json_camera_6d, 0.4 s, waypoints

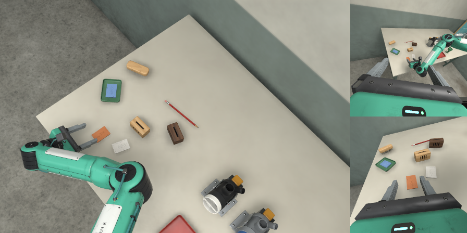R -313 63 1237, 64 -30 70, 62 74 -25, 62. L -586 -107 874, 80 8 60, 25 86 -44, 110. Camera 2052, 8 -39 -92
{"right": {"position": [-0.313, 0.063, 1.237], "rotation": [0.444, -0.602, -0.664, 0.624, 0.739, -0.253], "gripper": 0.062}, "left": {"position": [-0.586, -0.107, 0.874], "rotation": [0.554, -0.499, -0.666, 0.246, 0.863, -0.442], "gripper": 0.110}}

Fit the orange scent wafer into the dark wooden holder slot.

{"right": {"position": [-0.306, 0.066, 1.257], "rotation": [0.447, -0.604, -0.660, 0.622, 0.740, -0.256], "gripper": 0.062}, "left": {"position": [-0.585, -0.107, 0.873], "rotation": [0.554, -0.499, -0.667, 0.246, 0.863, -0.441], "gripper": 0.110}}
